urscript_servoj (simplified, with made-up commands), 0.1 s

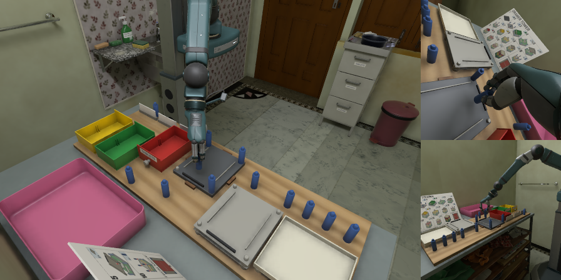R joints 56 54 81 8 0, 459 -560 962, 0 0 -100, 56 -83 0, 13, tips 16 32 124, 24 58 125, 6 61 126. Torso joints 739. Base. Camera 825 -1010 1486, -46 63 -63, 80 60 2
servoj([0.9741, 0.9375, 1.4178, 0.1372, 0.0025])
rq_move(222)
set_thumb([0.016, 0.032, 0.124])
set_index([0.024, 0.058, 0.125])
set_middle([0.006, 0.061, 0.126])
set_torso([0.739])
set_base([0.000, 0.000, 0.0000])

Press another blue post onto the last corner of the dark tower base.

servoj([1.0430, 0.9125, 1.4664, 0.1139, -0.0016])
rq_move(255)
set_thumb([0.018, 0.057, 0.114])
set_index([0.022, 0.046, 0.120])
set_middle([0.006, 0.047, 0.119])
set_base([0.000, 0.000, -0.0004])
